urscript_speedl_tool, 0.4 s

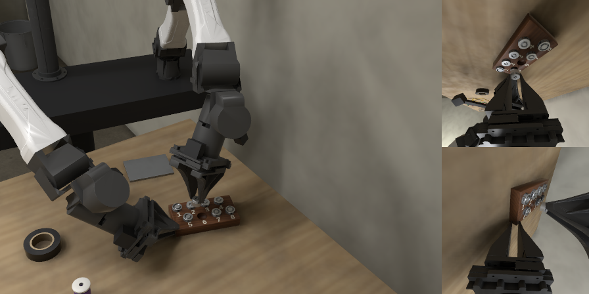R -41 621 564, 82 57 5, 55 -81 18, 13. L 5 582 613, -26 86 -44, 85 -1 -53, 18. Camera 1444, 5 60 80, 100 -8 0

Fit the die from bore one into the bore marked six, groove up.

speedl(in_tool([0.000, 0.000, 0.000, 0.00, 0.00, 0.00]), a=5) # right
rq_move(213) # right
speedl(in_tool([-0.003, 0.035, 0.026, 0.00, -0.03, -0.02]), a=5) # left
rq_move(210) # left
